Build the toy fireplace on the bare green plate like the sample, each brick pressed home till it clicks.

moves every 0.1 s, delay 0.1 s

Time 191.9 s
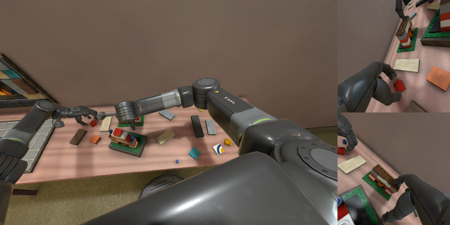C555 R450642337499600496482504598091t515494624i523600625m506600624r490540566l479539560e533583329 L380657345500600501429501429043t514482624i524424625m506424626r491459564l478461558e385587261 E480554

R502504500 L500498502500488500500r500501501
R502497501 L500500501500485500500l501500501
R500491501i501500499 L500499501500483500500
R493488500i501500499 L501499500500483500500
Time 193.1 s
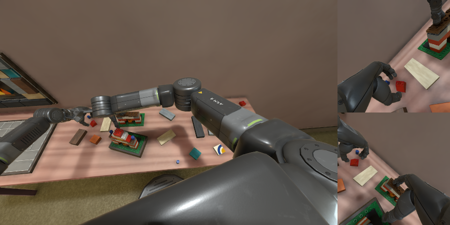C555 R432639335502600490482510598090t515494624i524599626m507600626r490540566l479539560e515579323 L381656344500600500489500401043t514482624i524424625m506424626r491460566l479461560e377584246 E480554

R502514498 L501499499500482500500
R502517496 L501500500500482500500
R502519496i500500499e500513494 L501500501500482500500
R503518496i500500499 L501500502500483500500
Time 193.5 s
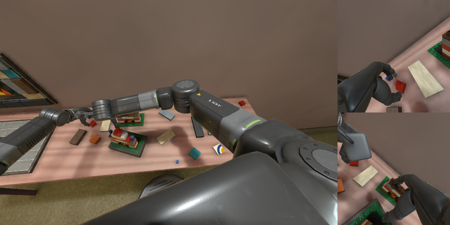C555 R431641336501600494482506598090t515494624i524600626m506600624r490540566l479539560e514580322 L380656345500600500514500401043t514482624i524424625m506424626r491460566l479461560e375584246 E480554

R503515497 L500500501499483500500
R503510498m500500503 L500500502500482500500
R503503500i501499501m500500504 L500499502500482500500
R503496501 L501500501500483500500
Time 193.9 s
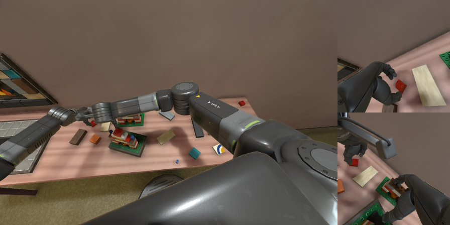C555 R430642336501600496482504598091t515494624i523601625m506600623r490540566l479539560e513582322 L380656345500600500539500408043t514482624i524424625m506424626r491460566l479461560e377587247 E480554

R504491501 L501499500500483500500e504501507
R509488499 L502499500500482500500
R516488496 L502497500500483500500
R523493494m500500499 L502498498499484500500
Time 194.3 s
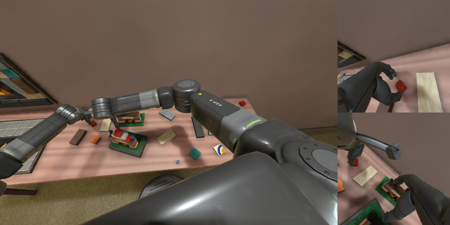C555 R433639335502600491481509598091t515494624i524600626m506600627r490540566l479539560e516580322 L381656345500600500561500421043t514482624i524424625m506424626r491460566l479461560e380588249 E480554

R525499494 L502498499499486500500
R518504496 L501499499500490500500
R509507498m500500499 L501499500500495500500
R503511498
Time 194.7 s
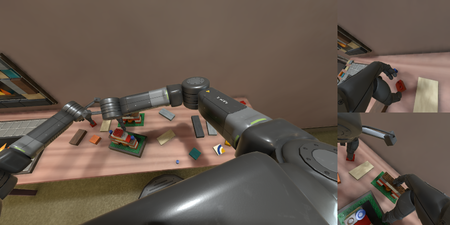C555 R441638333501600491481509598090t515494624i524600626m506600626r490540566l479539560e523580326 L381656344501600500575499434043t514482624i524424625m506424626r491460566l479461560e382590252 E480554

R502514497
R502516496
R503519495m501500502
R503519496m501500503
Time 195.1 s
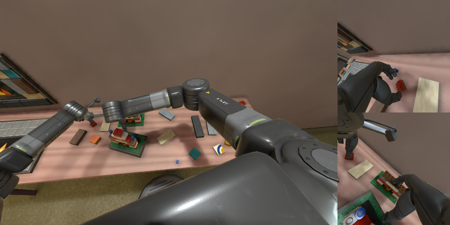C555 R441641334501600494482506598091t515494624i524600625m505600623r490540566l479539560e523582326 L381656345501600499576499436043t514482624i524424625m506424626r491460566l479461560e382590253 E480554

R503516497
R503511499i499499500m502499504
R503504500
R502497501m502499504 L500500501
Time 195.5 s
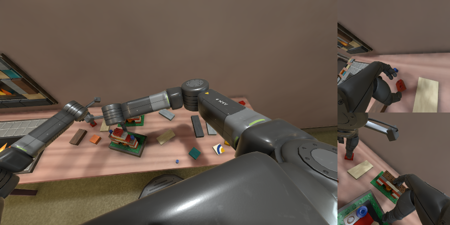C555 R441641334500600496482504598091t515494624i524600625m506600623r490540566l479539560e523582326 L380656345501600499576499435043t514482624i524424625m506424626r491460566l479461560e382590254 E480554

R502493502
R501493507i501500500
R501494511m500501500
R501499509m499500498
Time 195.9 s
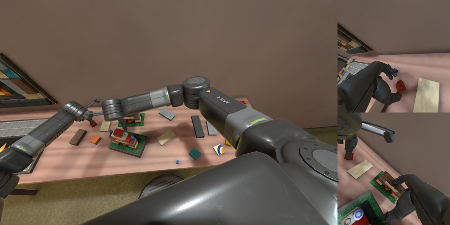C555 R441639334502600492482509598090t515494624i523599625m507599627r490540566l479539560e524580326 L381656344501600499576499435043t514482624i524424625m506424626r491460566l479461560e383590253 E480554

R501504506e501505498
R501509501
R501513498
R502516496m500502500
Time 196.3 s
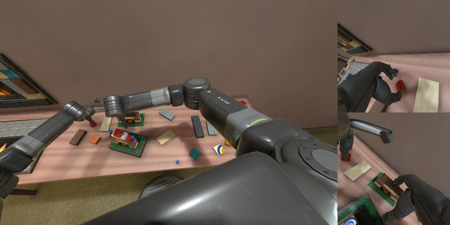C555 R441640337501600491481509598089t515494624i524599625m506598625r490540566l479539560e524581326 L381656344501600499576499435043t514482624i524424625m506424626r491460566l479461560e383590253 E480554

R503518495
R503518496m501502502
Rm501501503
Rm501501504
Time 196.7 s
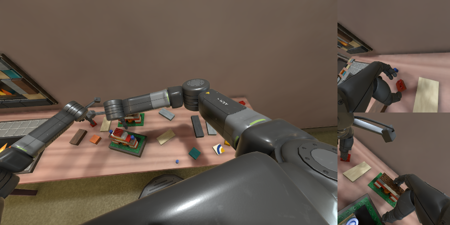C555 R440642338500600496482504598091t515494624i524601625m505600623r490540566l479539560e523582326 L380656345501600499576499435043t514482624i524424625m506424626r491460566l479461560e382590254 E480554

hold
Ri500499501m502501505
hold
Ri500499500
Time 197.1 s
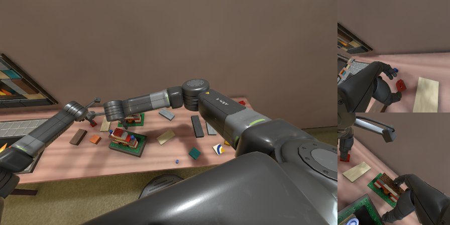C555 R440642338500600497482503598090t515494624i524600625m505599624r490540566l479539560e523582326 L380656345501600499576499435043t514482624i524424625m506424626r491460566l479461560e382590254 E480554

Rm502502504
L500501502
L499502503
Ri500501500 L499502504
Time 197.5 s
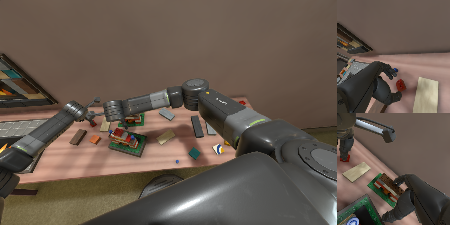C555 R440641338500600497482503598090t515494624i524599625m506599625r490540566l479539560e523582326 L380656345501600500576499435043t514482624i524424625m506424626r491460566l479461560e382590254 E480554

Rm503502503
hold
Rm503503503
hold
R502512499
R502506500
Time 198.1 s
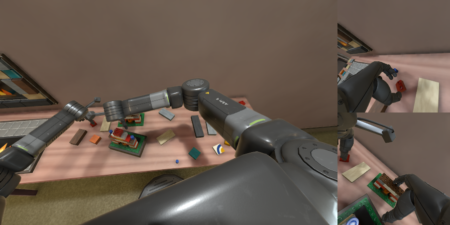C555 R440641338500600497482503598090t515494624i524600625m506599625r490540566l479539560e523582326 L380656346501600500576499435043t514482624i524424625m506424626r491460566l479461560e382590255 E480554

R502500501
R502494501
R502493495m502504500
R502495488m500501499
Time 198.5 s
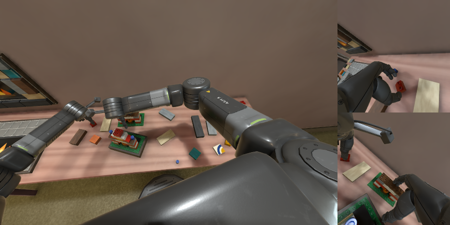C555 R441640337502600493482507598091t515494624i524600625m508601628r490540566l479539560e524580326 L380657345501600499576499435043t514482624i524424625m506424626r491460566l479461560e383590253 E480554

R502499487m498498498
R502503491m498498498
R502509495
R501513496
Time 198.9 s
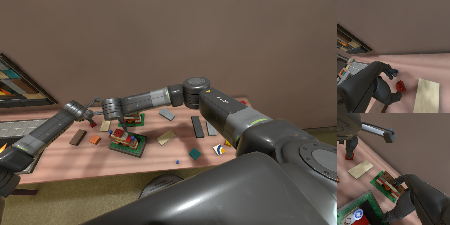C555 R441639333501600491482509598091t515494624i524600625m507600626r490540566l479539560e524581326 L380657345501600499576499435043t514482624i524424625m506424626r491460566l479461560e383590253 E480554

R502515496
R502518496m500500501
R503518496
R503516497m501499503
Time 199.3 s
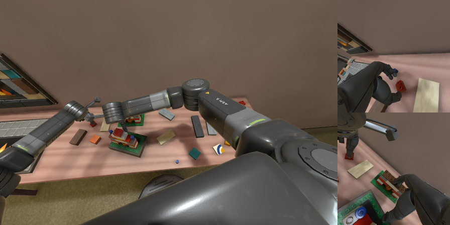C555 R441641334500600495482505598091t515494624i524600625m506601623r490540566l479539560e523582326 L380657346501600499576499435043t514482624i524424625m506424626r491460566l479461560e383590254 E480554

R503511499i500499500 L500500501
R503505500i500498500m501498504
R502498501m501498504
R503492501m501498503e503499502
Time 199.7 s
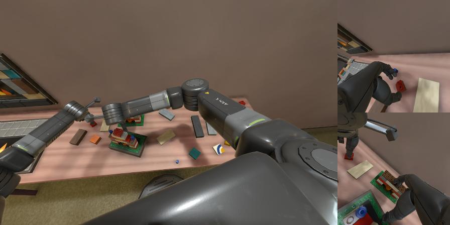C555 R441641333501600495482505598091t515494624i523600625m506600624r490540566l479539560e523582326 L380657345501600499576499435043t514482624i524424625m506424626r491460566l479461560e383590254 E480554

R506488501i500501500
R510485501
R516487503m500501498
R520492504m499501498
